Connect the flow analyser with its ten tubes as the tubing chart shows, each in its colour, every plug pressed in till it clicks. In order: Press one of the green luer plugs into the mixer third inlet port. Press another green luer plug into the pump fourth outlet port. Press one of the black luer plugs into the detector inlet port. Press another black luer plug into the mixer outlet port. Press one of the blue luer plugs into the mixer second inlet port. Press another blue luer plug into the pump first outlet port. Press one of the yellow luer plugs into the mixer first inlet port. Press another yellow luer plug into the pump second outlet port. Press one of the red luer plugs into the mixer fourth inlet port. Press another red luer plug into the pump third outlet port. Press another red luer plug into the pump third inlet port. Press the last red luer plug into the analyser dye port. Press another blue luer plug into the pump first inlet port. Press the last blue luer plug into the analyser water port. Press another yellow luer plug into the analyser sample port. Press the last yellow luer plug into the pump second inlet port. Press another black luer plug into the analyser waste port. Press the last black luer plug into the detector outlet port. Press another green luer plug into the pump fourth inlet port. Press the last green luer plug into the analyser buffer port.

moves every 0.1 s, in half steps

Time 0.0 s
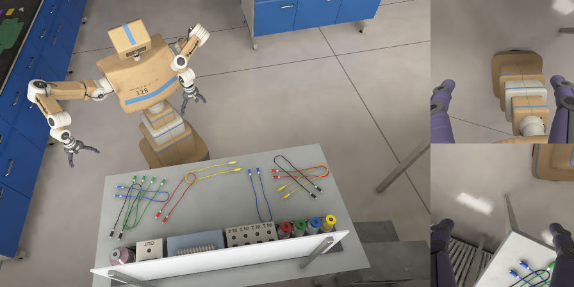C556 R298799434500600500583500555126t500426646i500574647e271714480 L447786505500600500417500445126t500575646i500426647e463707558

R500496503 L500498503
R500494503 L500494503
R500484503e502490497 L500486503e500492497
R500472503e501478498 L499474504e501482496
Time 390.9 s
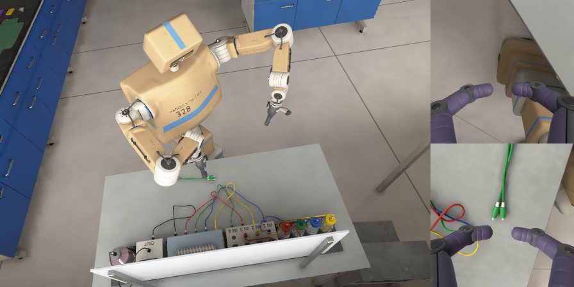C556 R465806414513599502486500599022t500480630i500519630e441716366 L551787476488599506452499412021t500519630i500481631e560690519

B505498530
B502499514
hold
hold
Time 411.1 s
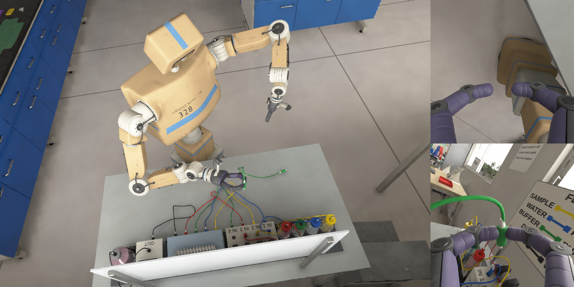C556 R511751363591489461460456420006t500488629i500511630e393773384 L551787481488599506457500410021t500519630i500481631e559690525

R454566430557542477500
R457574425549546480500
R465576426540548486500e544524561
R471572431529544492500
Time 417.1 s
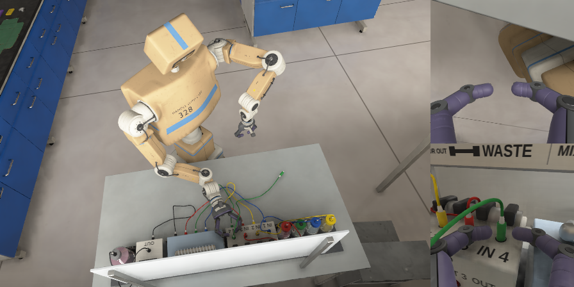C556 R496797329542504409409500458023t500480630i500520631e416780409 L517806466495599513408501460021t500519630i500481631e549703488

R481482559497498500500e473508524
R485476573489490504500
R487470587481482508500
R493460592464470513500
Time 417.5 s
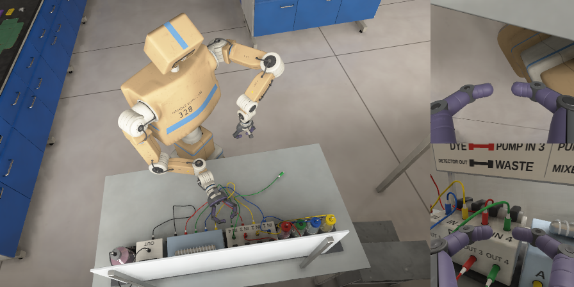C556 R493792345548500412413494452023t500480630i500520631e406782414 L516806466495599513408500461021t500519630i500481631e548703487

R503456589448460517500
R517454575439458518500
R528452561435458517500
R535450549431462516500
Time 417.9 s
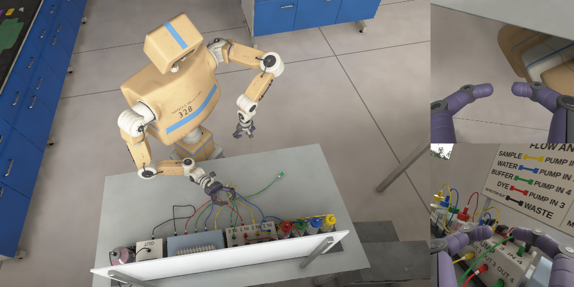C556 R497782362573476436432459438023t500480630i500520631e394781406 L516806466495599513408500461021t500519630i500481631e548703487

R537452540432466515500
R537454537428468514500e504470411
R534458535424470511500
R529460534424472509500
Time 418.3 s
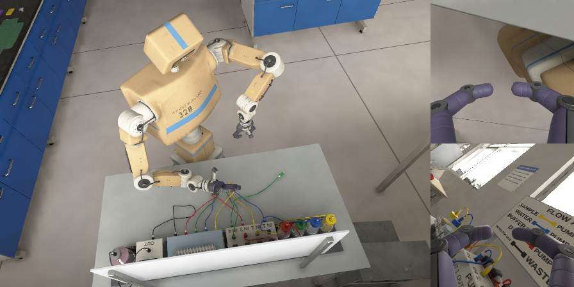C556 R505772371587460472451425456023t500480630i500520631e394775389 L516806466495599513408500461021t500519630i500481631e548703487

R528462535427474505500
R527462537426478503500
R526464538423478500500
R522468540422478499500
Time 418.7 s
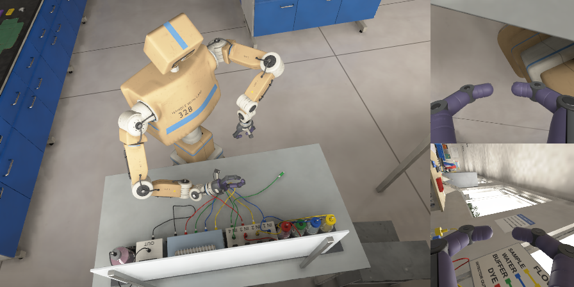C556 R511765380589456510457410495023t500480630i500520631e398767375 L516806466495599513408500461021t500519630i500481631e548703487

R519472543423480497500
R514476547424480496500
R508482550424480493500
R501490550425480491500
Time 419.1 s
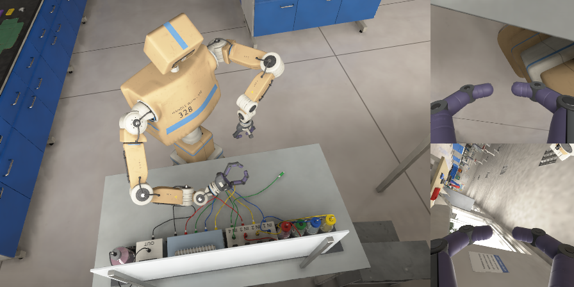C556 R514761391584468544451421537023t500480630i500520631e403754362 L516806466495599513408500461021t500519630i500481631e548703487

R496496550425478491500
R490502548425478489500e528420456
R484508546426476487500
R478514541426474487500
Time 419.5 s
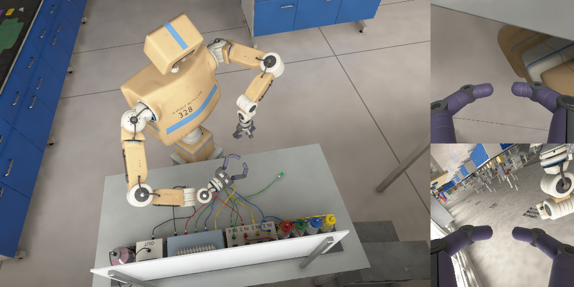C556 R511762402573491567437454563023t500480630i500520631e407739354 L516806466495599513408500461021t500519630i500481631e548703487

R471520536426474487500
R466528524426472487500
R462532513428470488500
R462534500432468489500
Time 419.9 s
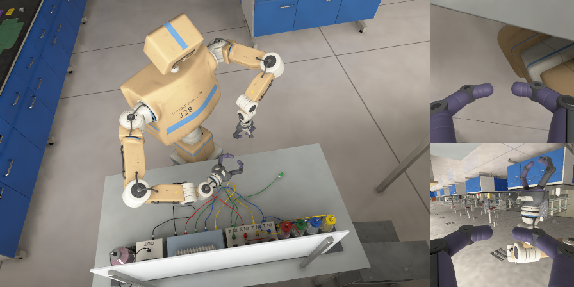C556 R504770408560524577422497562023t500480630i500520631e410723349 L516806466495599513408500461021t500519630i500481631e548703487

R462534490433466490500
R461532482432464492500
R457528476434462493500
R452526470437460496500
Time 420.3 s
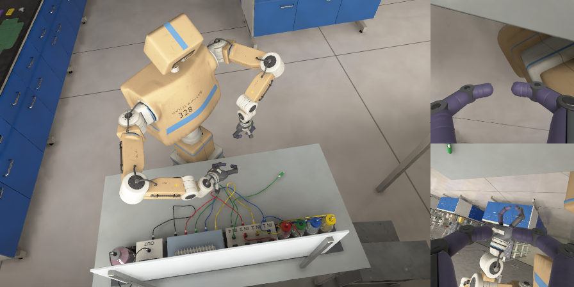C556 R494778404543556570410528533023t500480630i500520631e413708348 L516806466495599513408500461021t500519630i500481631e548703487

R449522464437458499500e519440508
R444518455435454502500e520444511
R439514449438452507500e521450512
R431512439439450513500e524452514
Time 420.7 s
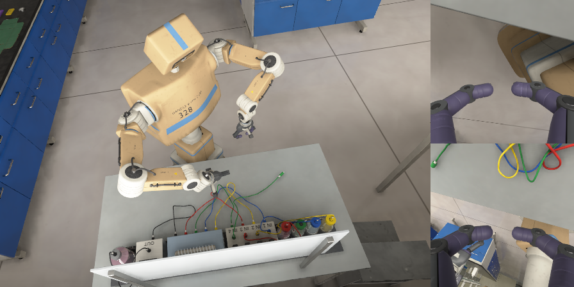C556 R481784393524584549406533488023t500480630i500520631e416697350 L516806466495599513408500461021t500519630i500481631e548703487

R424510432442450518500e529464515
R423506426453454521500e521474512
R422504425461458523500e512482507
R434500435472470519500e505494504
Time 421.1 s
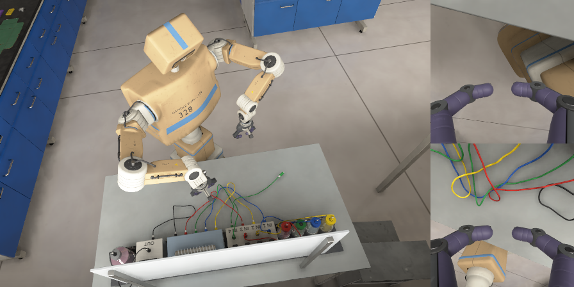C556 R464787376499598520415510448023t500480630i500520631e417691352 L516806466495599513408500461021t500519630i500481631e548703487

R452498451483482515500e497504498
R474498474491490508500e500508497
hold
hold
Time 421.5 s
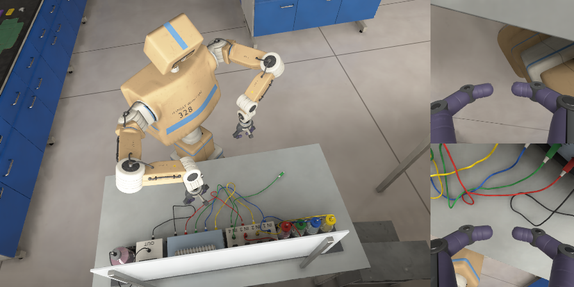C556 R457787368492599512420501440023t500480630i500520631e416691351 L516806465495599513408500461021t500519630i500481631e548703487

hold
hold
hold
R499498504
R499498507
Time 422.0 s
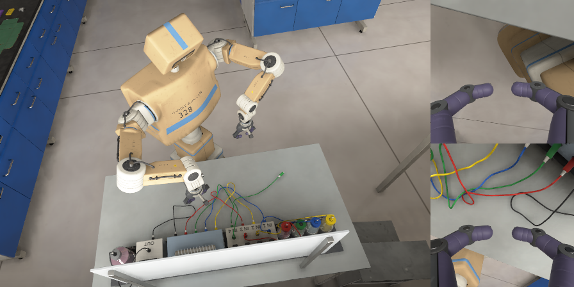C556 R457787369492599512420500440023t500480630i500520631e416691351 L516806466495599513408500461021t500519630i500481631e548703487

hold
hold
hold
B500501499
B501505493
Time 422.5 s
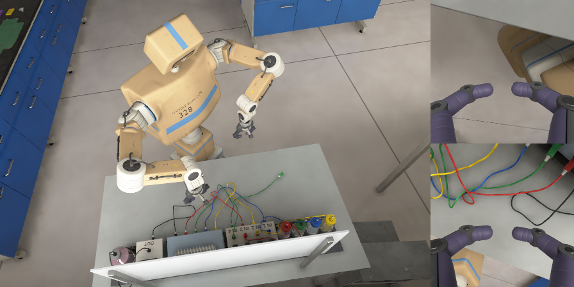C556 R457787369492599512420500440023t500480630i500520631e416692352 L516806466495599513408500461021t500519630i500481631e548703487

B503511483
R502496504 B505517474
B506523465
B507529457
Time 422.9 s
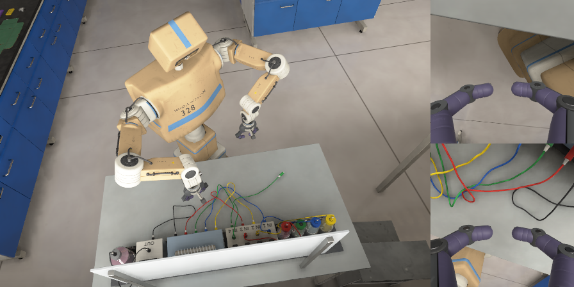C556 R455787372493599512415500447023t500480630i500520631e413691358 L521806464496599513405500469021t500519630i500481631e555703483

B509533449
B511538441
B512542436
B513545431
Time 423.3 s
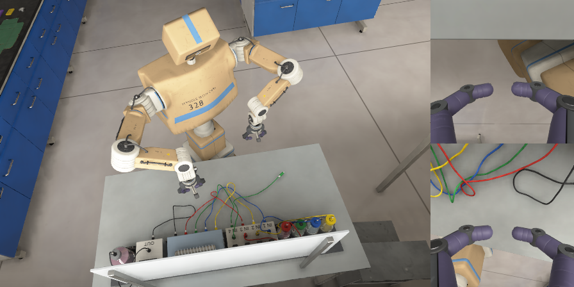C556 R451787380495599513408500462023t500480630i500520631e407691373 L531806460498599514401500485021t500519630i500481631e568703472

B515548425
B516551421
B516551421
B516552420
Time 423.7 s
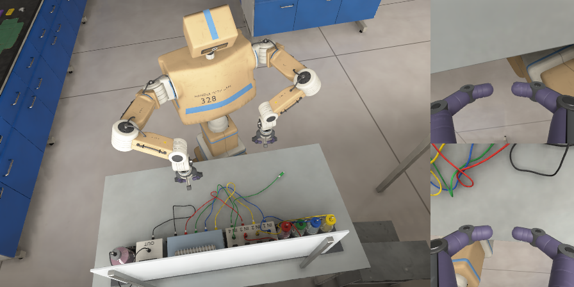C556 R448787392498599514401500484023t500480630i500520631e403692395 L544806451501599514400500508021t500519630i500481631e582703455

B516554417
B516552420
B516551420
B515548425
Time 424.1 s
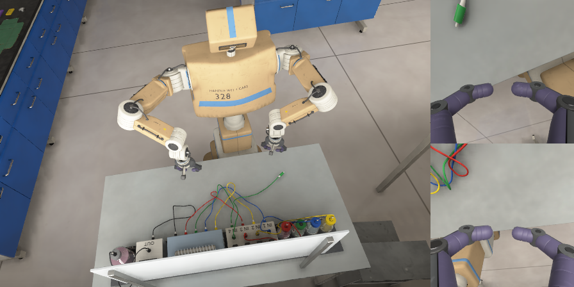C556 R447787405502599514400500509023t500480630i500520631e404692419 L555806438505599513405500533021t500519630i500481631e593703432

B514547429
B512543434
B511540438
B510535446
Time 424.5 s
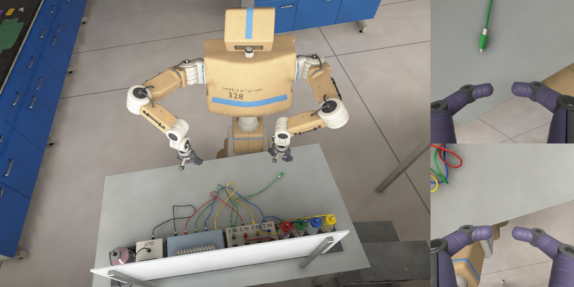C556 R449787415504599514404500529023t500480630i500520631e410692438 L561806426507599512414500551021t500519630i500481631e597703413

B509531452
B507526461
B506521469
B504515478
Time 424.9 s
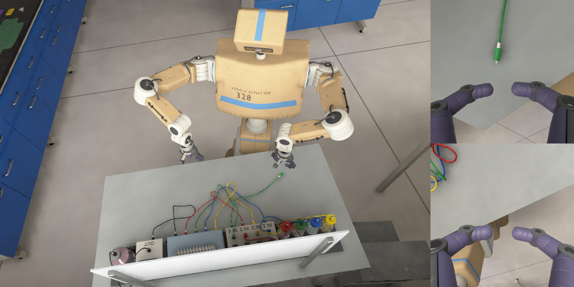C556 R451787421506599513409500541023t500480630i500520631e415692448 L564806418509599511421500561021t500519630i500481631e598703400

B502509486
hold
hold
hold
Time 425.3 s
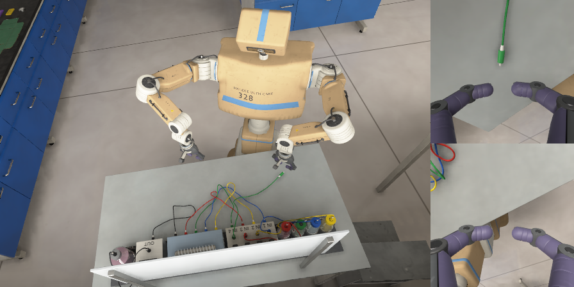C556 R451787423506599513410500543023t500480630i500520631e416691451 L564806416509599511423500563021t500519630i500481631e598703398

hold
hold
L501520498500506500500
L500542497500512500500
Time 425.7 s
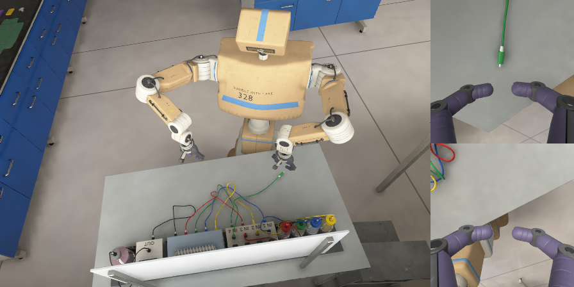C556 R451787423506599513410500543023t500480630i500520631e416691450 L564808416509599510424500565021t500519630i500481631e597704398

L499560494500516500500
L498566493499520502500e488560503
L499556494499516502500e495558503
L500540497499508502500e500540503
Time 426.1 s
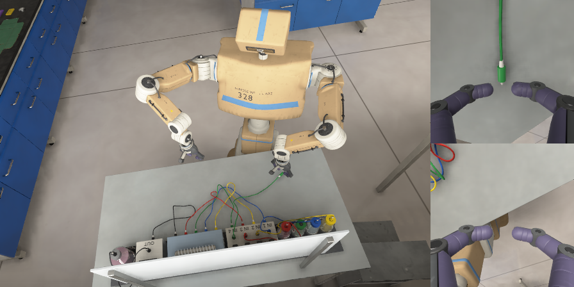C556 R451787422506599513410500543023t500480630i500520631e416691450 L563821415511599510432500574021t500519630i500481631e594715398

L501532498e500530503
L501526498e502530504
L502524501e503532505
L502522501e503530505
